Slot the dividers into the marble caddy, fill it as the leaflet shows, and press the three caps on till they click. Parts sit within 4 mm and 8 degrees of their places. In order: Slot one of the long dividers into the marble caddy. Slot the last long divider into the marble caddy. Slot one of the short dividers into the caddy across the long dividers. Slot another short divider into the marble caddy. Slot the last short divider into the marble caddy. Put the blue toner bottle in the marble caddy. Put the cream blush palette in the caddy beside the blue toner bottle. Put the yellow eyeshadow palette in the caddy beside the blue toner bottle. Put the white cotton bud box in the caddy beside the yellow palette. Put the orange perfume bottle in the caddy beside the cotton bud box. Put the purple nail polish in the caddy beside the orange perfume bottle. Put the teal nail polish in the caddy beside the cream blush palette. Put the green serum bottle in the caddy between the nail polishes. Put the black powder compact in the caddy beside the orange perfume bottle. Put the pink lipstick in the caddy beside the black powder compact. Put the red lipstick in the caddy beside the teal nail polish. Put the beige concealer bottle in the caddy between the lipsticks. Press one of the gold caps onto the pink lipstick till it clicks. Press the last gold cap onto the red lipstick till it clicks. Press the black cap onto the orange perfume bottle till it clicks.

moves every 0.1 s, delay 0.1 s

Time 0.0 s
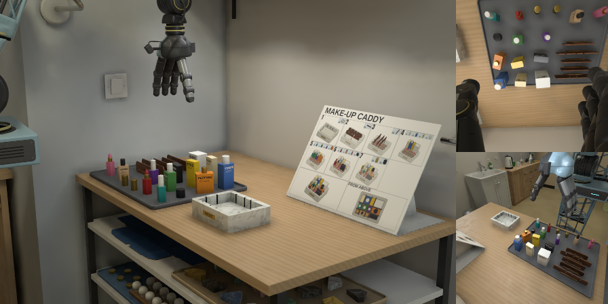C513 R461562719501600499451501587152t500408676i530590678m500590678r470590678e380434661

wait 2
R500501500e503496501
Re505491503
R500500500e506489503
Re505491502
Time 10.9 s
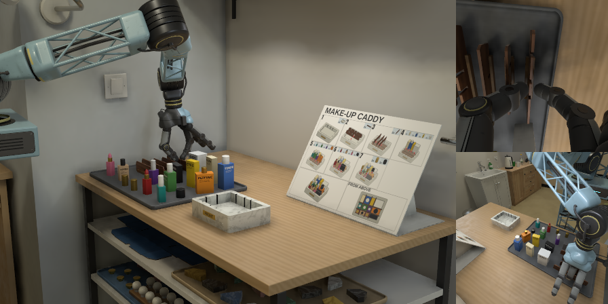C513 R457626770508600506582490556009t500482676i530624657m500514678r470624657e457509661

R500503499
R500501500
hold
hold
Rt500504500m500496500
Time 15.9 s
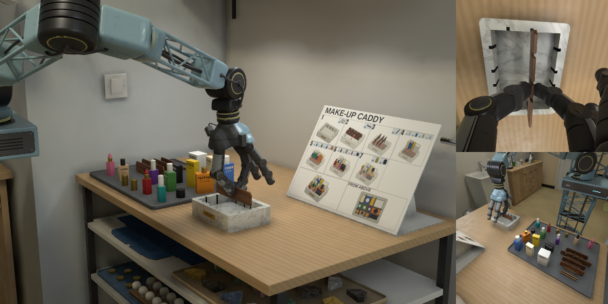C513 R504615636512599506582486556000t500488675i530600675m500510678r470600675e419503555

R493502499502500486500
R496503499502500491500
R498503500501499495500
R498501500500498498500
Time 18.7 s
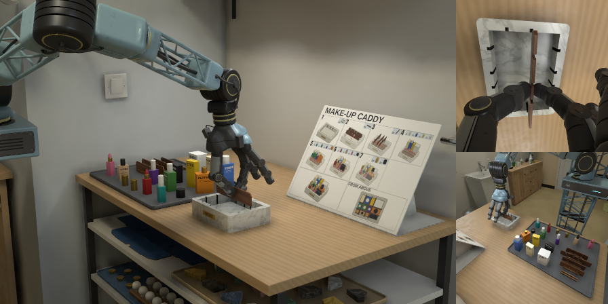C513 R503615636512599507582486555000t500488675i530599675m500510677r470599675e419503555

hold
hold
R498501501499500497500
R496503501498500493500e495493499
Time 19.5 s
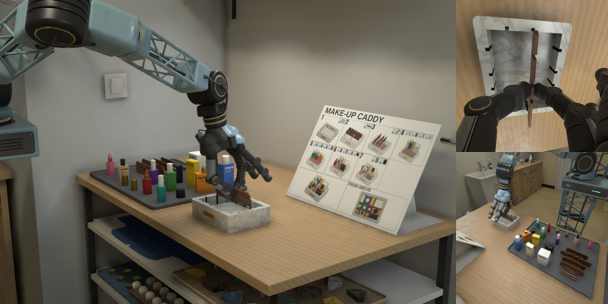C513 R502616636524597506579477556000t500488675i530599675m500510677r470599675e416500553

R499501500
R499501499500498500500
R500502499502499503500
R502503501503500504500
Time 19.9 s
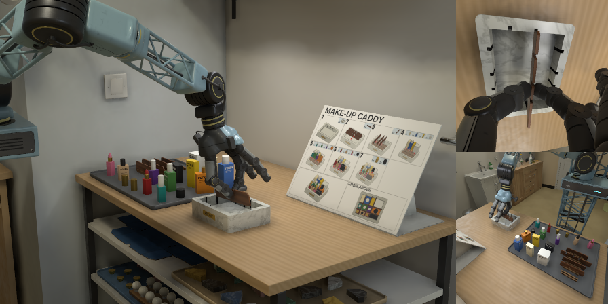C513 R502617636523597507578478558000t500488675i530599675m500510677r470599675e415501552

R502503501503501504500
R501502500502501502500
R500501499502502501500
R499501499501502501500
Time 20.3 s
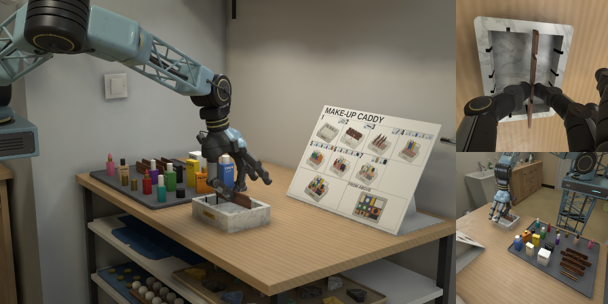C513 R502618636519598510580478555000t500488675i530599675m500510677r470599675e416504551

R499500499500502501500
R499500500499503502500
R501500501497501504500e510503508
R503501502496499507500
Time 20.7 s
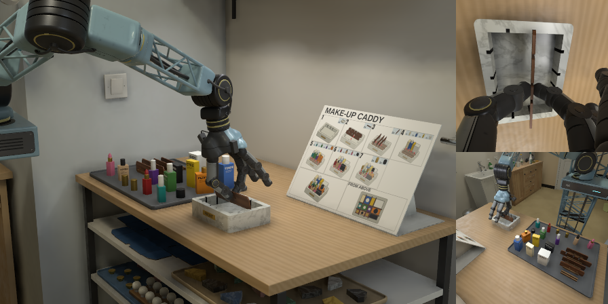C513 R502618635516598508582482554000t500488675i530599675m500510677r470599675e418504553

R503502503496498507500
R503501502497498505500
hold
hold
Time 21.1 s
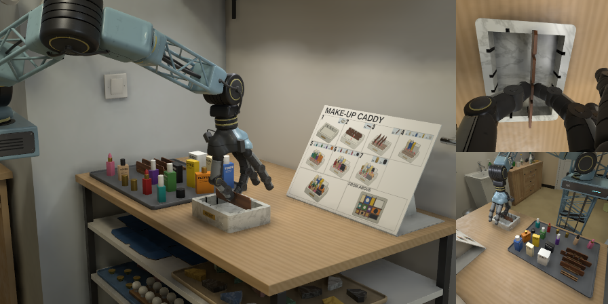C513 R503619636508600504582491556000t500488675i530599675m500510677r470599675e422505557

hold
R500500501
hold
hold
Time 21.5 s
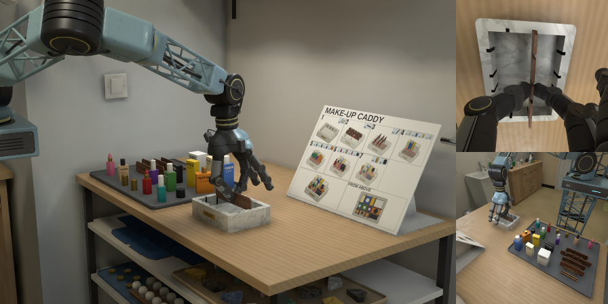C513 R503619636508600504582491556000t500488675i530599675m500510677r470599675e422505557

R500505500
R500509500
R500511500
R500509499
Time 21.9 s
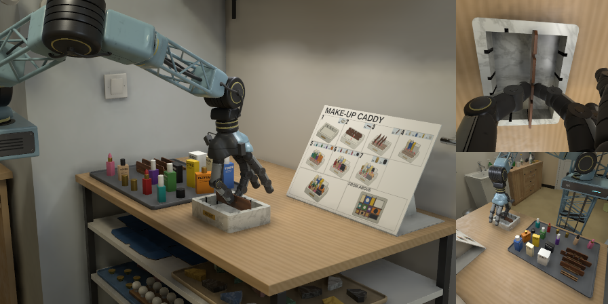C513 R503623636508600504582491556000t500488675i530599675m500510677r470599675e423506557

R500506500
R500504500
hold
hold
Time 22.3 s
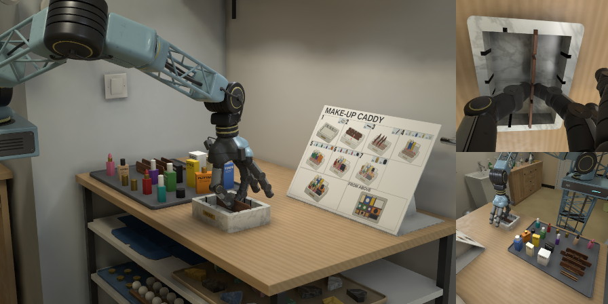C513 R503624636508600504582491556000t500488675i530599675m500510677r470599675e424507557

hold
Rt500509496m500486494
Rt500503499m500495498
Rt500499500m500501500
hold
Rt500499500
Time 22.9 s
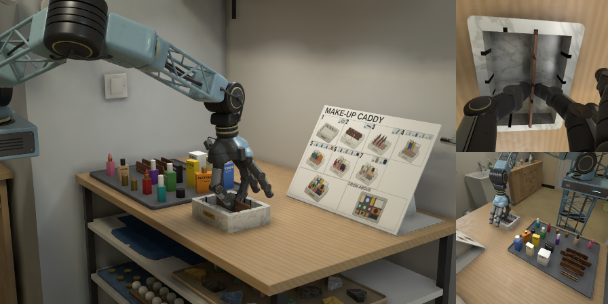C513 R503624636509600504582491556002t500487676i530599675m500512678r470599675e424507557

Rt500499500m500500499
Rt500497500m500502500
Rt500496500m500503500
Rm500503500
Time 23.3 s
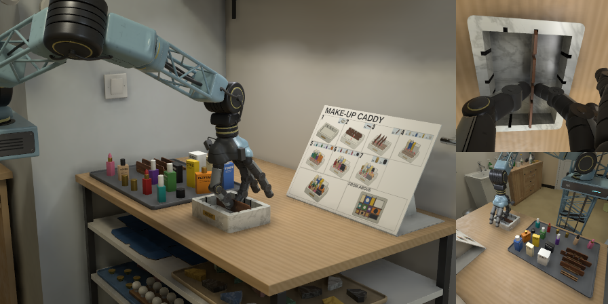C513 R503624636508600504582491556006t500484676i530599675m500514678r470599675e424507557

Rt500498500i500510494r500510494
Ri500517489r500517489
Ri500519487r500519487
Ri500515488r500515488
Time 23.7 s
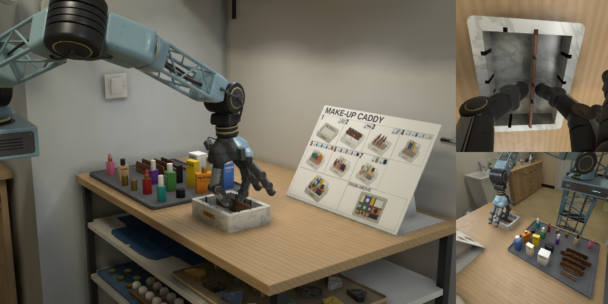C513 R503624636508600504582491556009t500483676i530616664m500515678r470616664e424507557

Rt500499500i500510492m500501500r500510492
Ri500506495r500506495
R500498500i500504497r500504497
R500492500e498498499
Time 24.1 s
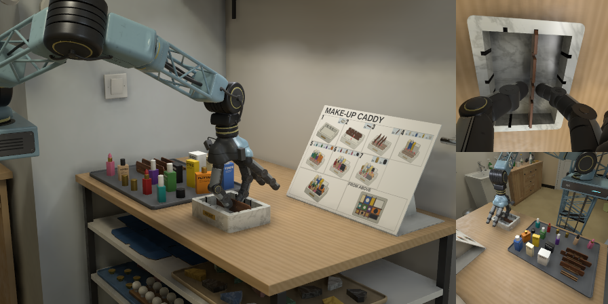C513 R503624636508600504582491556010t500482676i530624658m500516678r470624658e424507557

R500483501e496493499
R497474505e494486501
R493468511e494480504
R485470526e498479509
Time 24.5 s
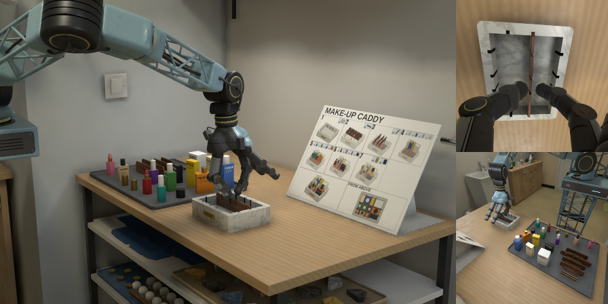C513 R501612639509600504582490556011t500482676i530625657m500516678r470625657e421501558

R478475540e504479516
R472484550e510483521
R469491553e514486525
R469496554e517490528
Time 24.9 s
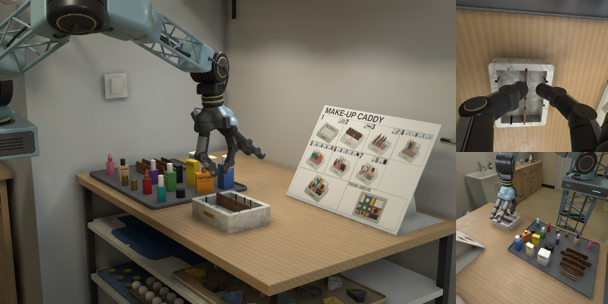C513 R491606658509600504582490556011t500482676i530625657m500516678r470625657e425493566

R469498555e518492530
R468499555e519493532
R468499555e520493534
R468499555e520494537
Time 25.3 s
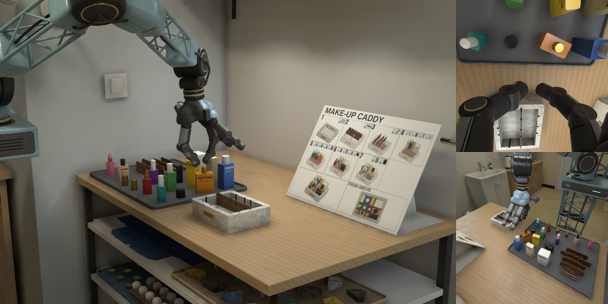C513 R475605686509600504582490556011t500482676i530625657m500516678r470625657e433489581

R469499554e520496539
R469499554e519497541
R469499554e518498544
R468499555e517499546
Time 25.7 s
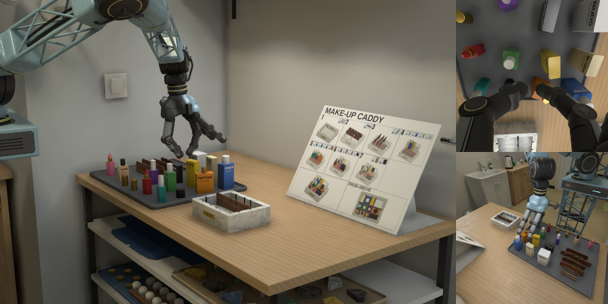C513 R462605710509600504582490556011t500482676i530625657m500516678r470625657e442487600

R468498555501500500500e516499548
R469498555e514500550
R469499554e512502551
R469502554501500501500e510504553
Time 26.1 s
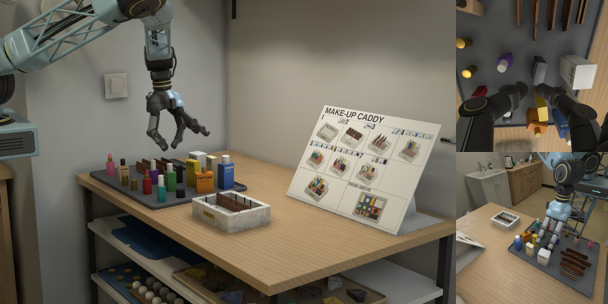C513 R450604731509599505582490556011t500482676i530625657m500516678r470625657e448487622

R469505554e509506554
R472512549e508511552
R476519542e507515547
R484526528e507518535
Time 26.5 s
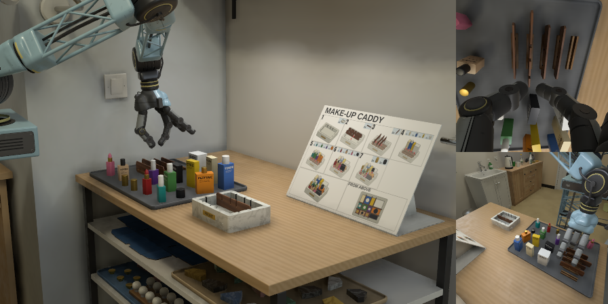C513 R438610752508600505583491556011t500482676i530625657m500516678r470625657e452492646

R491528515e507518522
R496524506e505514511
R499517501e503509504
R500508499e502505500
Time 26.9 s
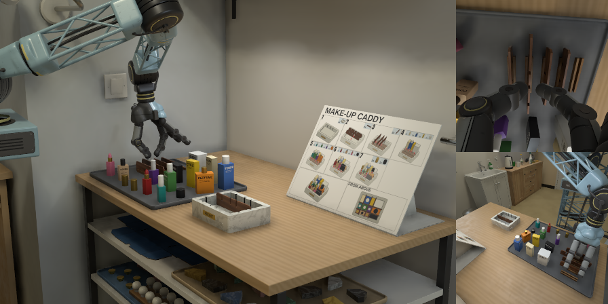C513 R435620757508600505582491556011t500482676i530625657m500516678r470625657e454498653

hold
R500500500
R500500500
R500500500t500501500m500499500
R500502500t500502499m500497499
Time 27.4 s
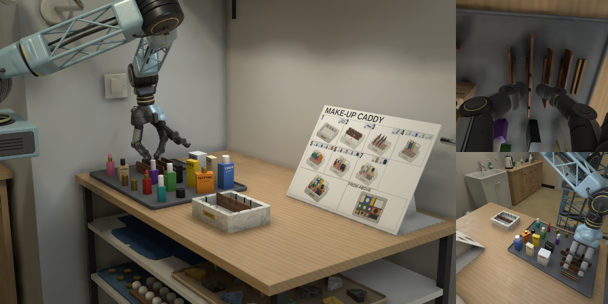C513 R435620757508600505582490556011t500482676i530625657m500516678r470625657e454498653

R499505500t500501500m500499500
R500507500t500502499m500498499
R500507500t500504499i500497503m500494498r500497503
R500509500t500500501i500500499m500501501r500500499
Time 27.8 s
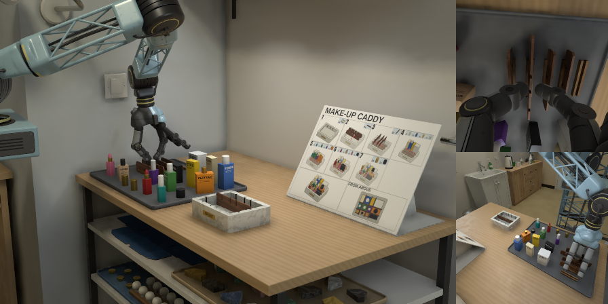C513 R435623757508600506582490556006t500484675i530624658m500513677r470624658e455499654

R500511500t500499501i500501499r500501499
R500509500i500502498r500502498e503507501
R500506500e502506501
Re501503500
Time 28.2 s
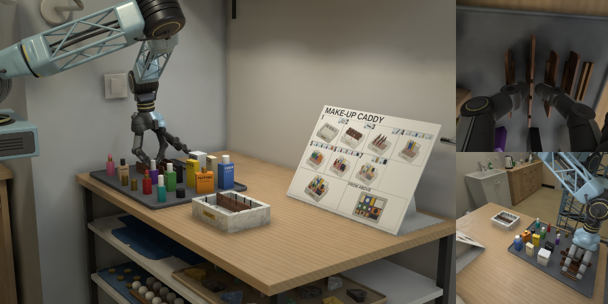C513 R435627757508600506582490556008t500483676i530625657m500515678r470625657e456502655

hold
hold
Rt500502500m500499500
Rt500505500m500495500
hold
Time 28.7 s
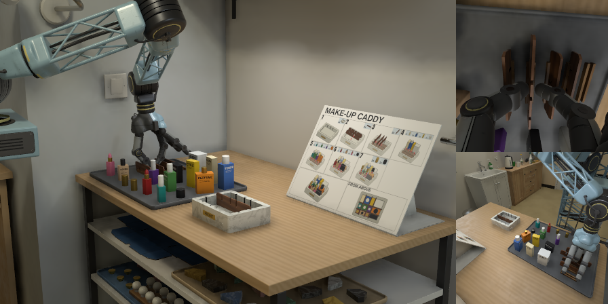C513 R435627757508600506582490556007t500484676i530624657m500514678r470624657e456502655

Rt500505500m500495500
Rt500501499m500499499
Rt500505497i500497502m500492496r500497502
Rt500509496i500493506m500485493r500493506
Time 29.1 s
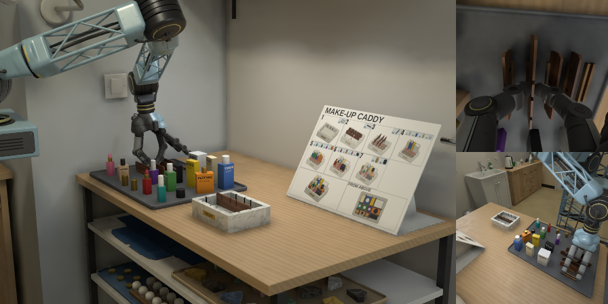C513 R435627757508600506582490556001t500487676i530624658m500511678r470624658e456502655

Rt500512495i500493506m500481491r500493506
Ri500492506r500492506
R500499500i500492506r500492506
R500493500i500492506r500492506
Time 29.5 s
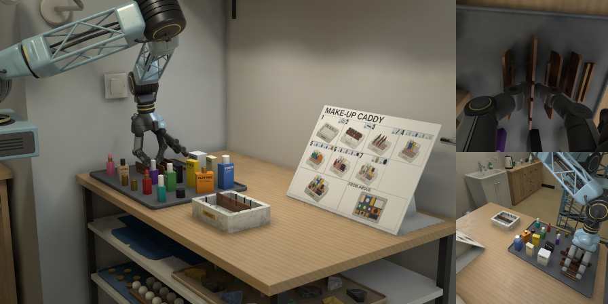C513 R435627757508600506582490556000t500488675i530616664m500510677r470616664e456502655

R500484500i500492505r500492505
R500473499500499500500i500492505r500492505e495485492
R501465497500497500500i500492505r500492505e494482486
R505460488500489500500i500492505r500492505e494480472
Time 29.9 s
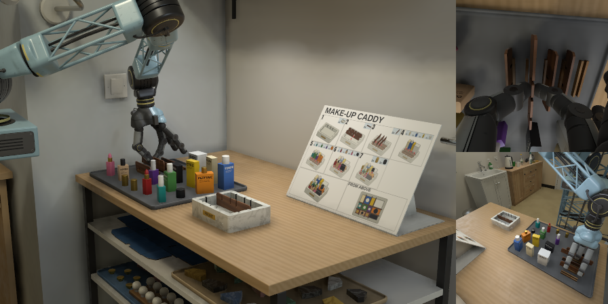C513 R436616756508599506581490557000t500488675i530605671m500510677r470605671e453496651

R510459477500482500500i500492504r500492504e493480460
R518467465500476500500e495489447
R522479456500473501500e497499440
R524490453500472501500i500496501r500496501e497507439
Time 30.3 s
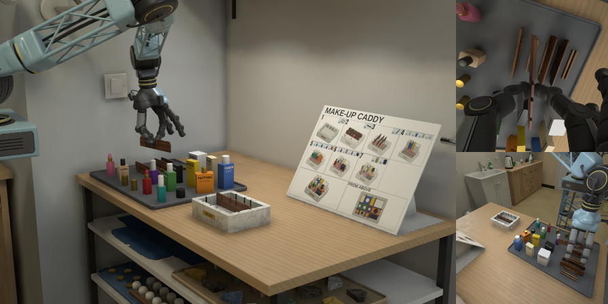C513 R441603745507599508562489578000t500488675i530598675m500510677r470598675e451491629

R523496454500471500500e496512443
R522500456499470500500e496516448
R521500459499470500500e495517453
R520501460500471501500e493517456
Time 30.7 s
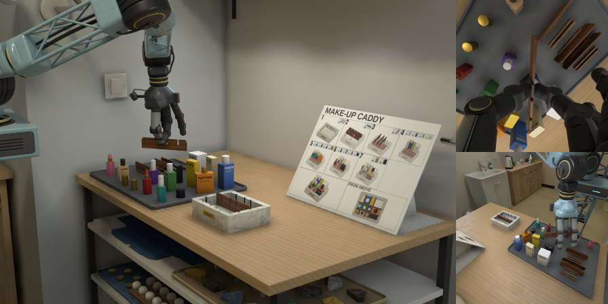C513 R451601725503599510522489597000t500488675i530594676m500510677r470594676e449497605

R519501461500471500500e492517459
R520501462499470500500e492517463
R520501463499470500500e491517466
R519501463500470500500e490517468
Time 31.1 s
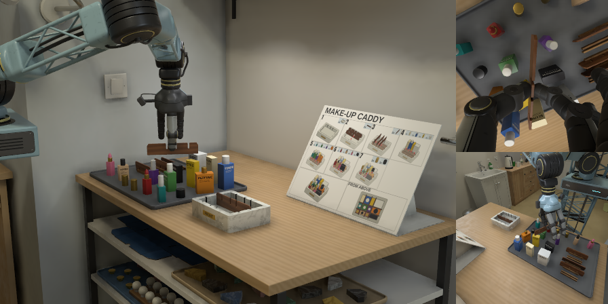C513 R459601708497599510477489597000t500488675i530594676m500510677r470594676e445505588

R518500463500470500500e490515471
R518501463500470499500e490515474
R519501463499469499500e490515475
R520500462499469500500e490514478
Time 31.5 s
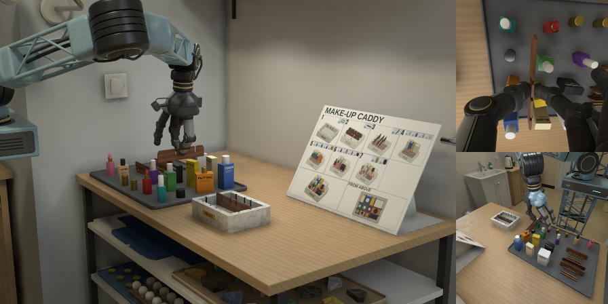C513 R467602692494599509436489576000t500488675i530594676m500510677r470594676e440512575

R520500462500469500500e489512479
R520501462500469499500e489511480
R519501461499469499500e490510483
R520501460499469499500e489509483
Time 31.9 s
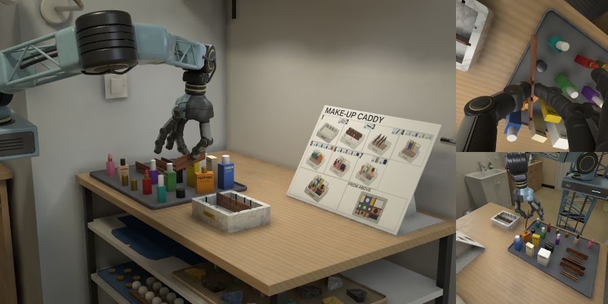C513 R475602674491599505408490538000t500488675i530594676m500510677r470594676e434518565

R522500459500469499500e489509484
R522500457500469500500e488509483
R522502455499469500500e488508484
R523504454499470499500e488507485
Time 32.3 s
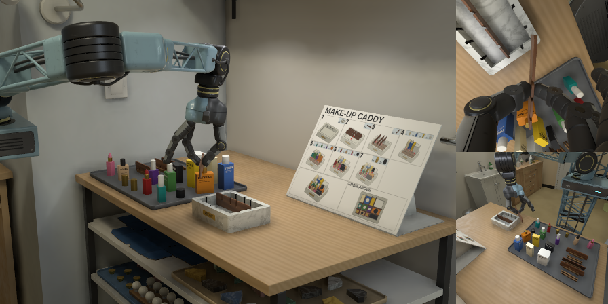C513 R485602653489599499402490486000t500488675i530594676m500510677r470594676e429523557

R523507455500473499500e488509485
R522513457500476499500e489510487
R518518466499481499500e492511490
R512521477499486499500e496511494
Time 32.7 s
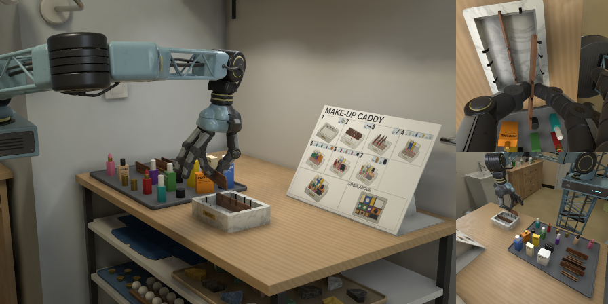C513 R494607636491599497412490454000t500488675i530594676m500510677r470594676e424528551

R507520488499491499500e499511497
R503517495499495499500
R501510500
hold
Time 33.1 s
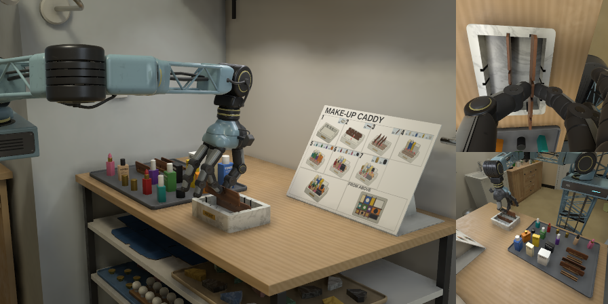C513 R496614631491599495418490444000t500488675i530594676m500510677r470594676e424531550

hold
R501501501499500506500
R503502502497501512500
R505503503497501512500
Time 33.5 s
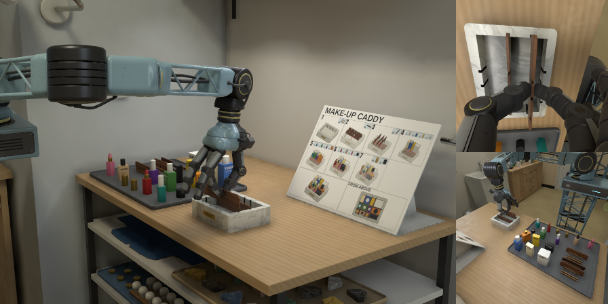C513 R496615631486599494419485444000t500488675i530594676m500510677r470594676e428531554

R503502503498500509500e515507515
R501501501499499505500
R502502501500498501500
R501501501500497500500
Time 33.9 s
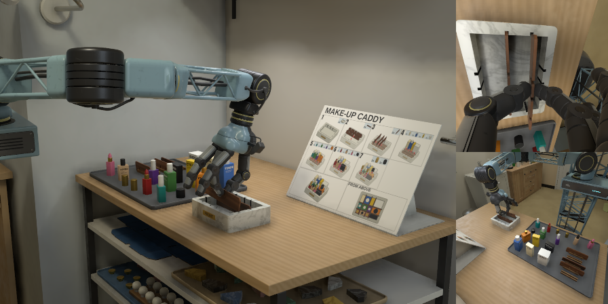C513 R497616632475596491421474444000t500488675i530594676m500510677r470594676e432533558

R500500501
R500502501498499498500
R498503500497500495500
R498503500497501496500
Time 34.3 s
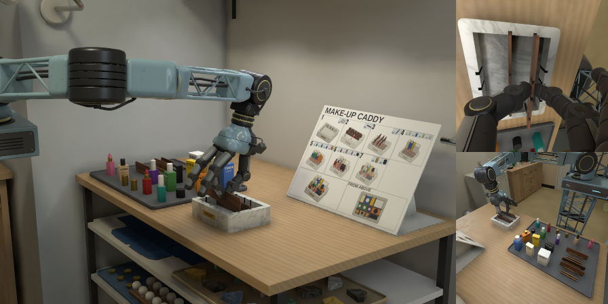C513 R498617632477597489422475443000t500488675i530594676m500510677r470594676e432532559

R499502500498501497500
R500501501499502499500
R500500501499502500500
R501500501500502499500
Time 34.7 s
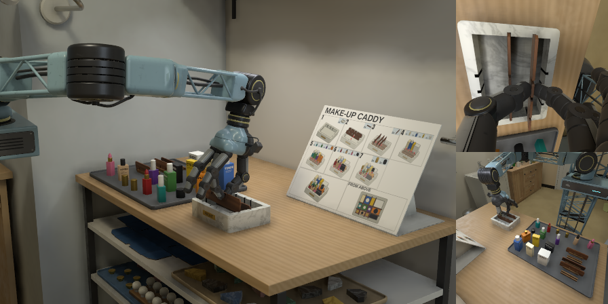C513 R497618632480597487420476445000t500488675i530594676m500510677r470594676e432531559

R501500500501503498500
R498500499503501495500
R496501499504499493500
R496501498504499494500
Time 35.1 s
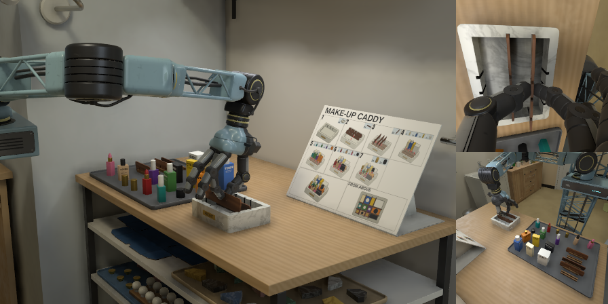C513 R497618632485598489418481446000t500488675i530594676m500510677r470594676e429531555

R497501498503499495500e489506488
hold
hold
hold
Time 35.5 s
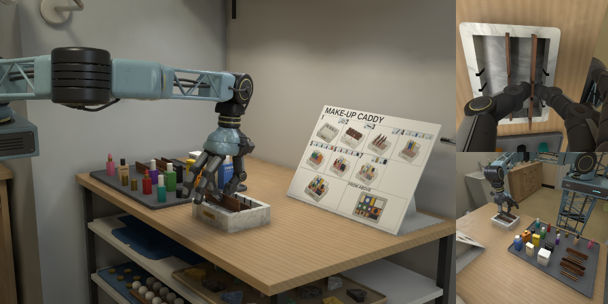C513 R496618632491599493417488445000t500488675i530594676m500510677r470594676e426532552

hold
R500506500
R500511500
R500511500
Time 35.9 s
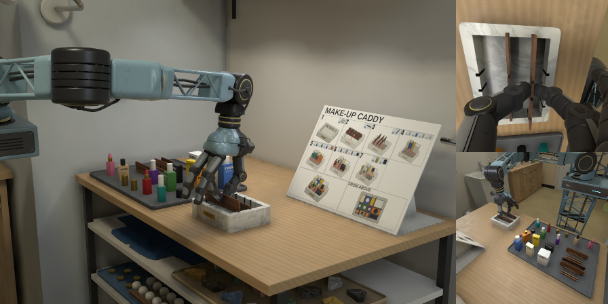C513 R496620632490599493417488445000t500488675i530594676m500510677r470594676e426534552

R500507500
R500504500
R500503500
hold
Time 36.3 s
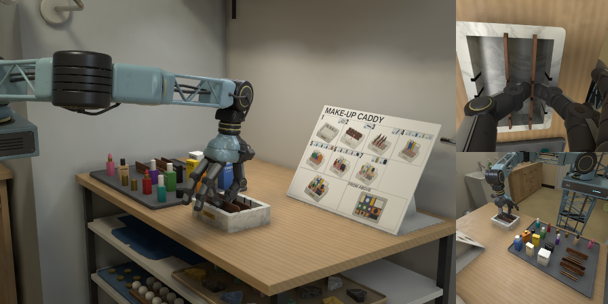C513 R496623632490599493417488445000t500488675i530594676m500510677r470594676e426534552

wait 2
Rt500506498m500491497
Rt500501500m500499500
Rt500499500m500501500
hold
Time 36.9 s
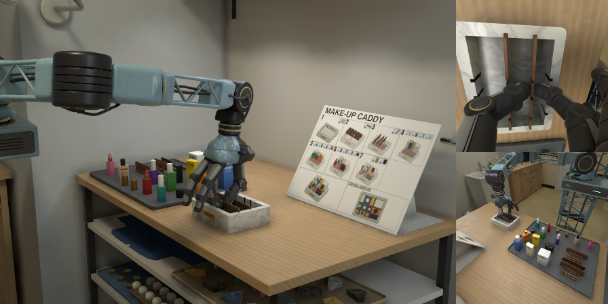C513 R496623632491599493417488445002t500487676i530594676m500512678r470594676e426534552

Rt500499499m500500499
Rt500498499i500502499m500501499r500502499
Rt500497500i500504498r500504498
Rm500501500
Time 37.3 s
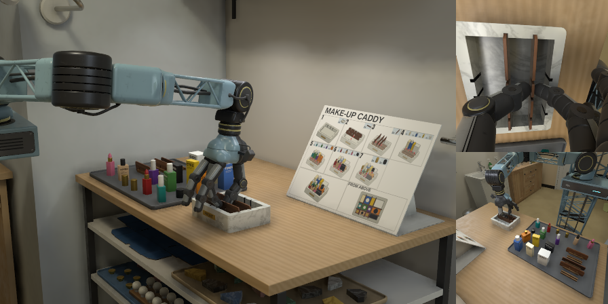C513 R496623632491599493417488445003t500486675i530595675m500513677r470595675e426534552

hold
Rt500497500
Rt500497501
hold
Rt500497501
R500496500t500496501
R500489500e499498499
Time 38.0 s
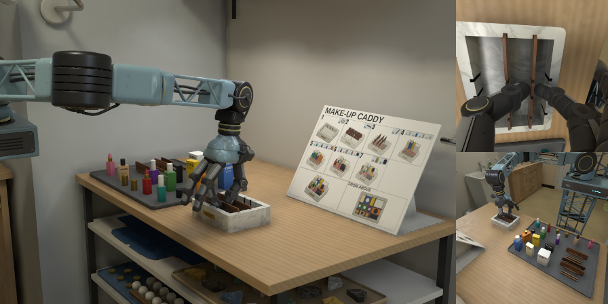C513 R496623631491599493417488445006t500484675i530598674m500513678r470598674e426534552

R499480503500502500500i500504499r500504499e499493500
R497472507500506500500t500500501i500515492m500501500r500515492e500487502
R493470518500512500500t500501500i500518489r500518489
R488473534500519501500t500501500i500518488r500518488
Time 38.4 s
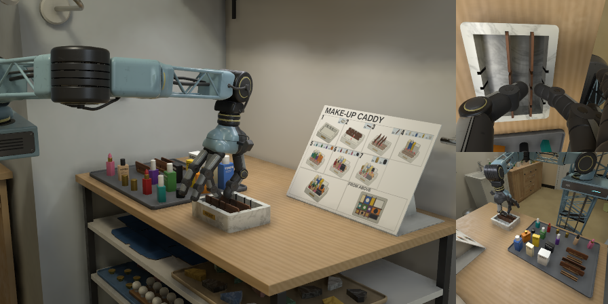C513 R495612635490599494412489453008t500482676i530609668m500514678r470609668e426529553

R484480546500524501500i500512491m500501501r500512491e515486519
R482488552500527500500i500508494r500508494e516494519
R481494552500530500500i500506496r500506496e517495521
R481498549500531501500e516494521
